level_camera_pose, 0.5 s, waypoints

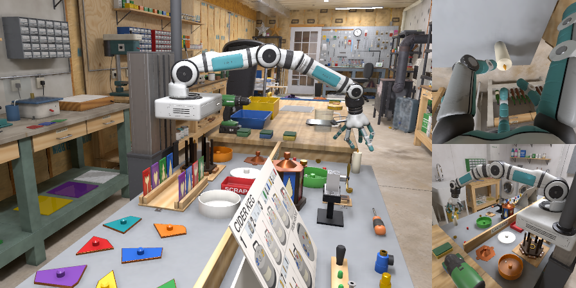R 657 409 1566, 23 97 10, 89 -25 37, 54, tips 0 -35 147, 113 -37 129, 21 28 146, -21 28 146, -113 -37 129. Base. Camera 554, 0 26 97, 100 -1 0
R664602642523597510589475537054t500500500i500500500m500500500r500500500l500500500 B500500500

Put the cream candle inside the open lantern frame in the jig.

R665614643524597509589474536051t500503500i500499500m499498500r501498500l500499500
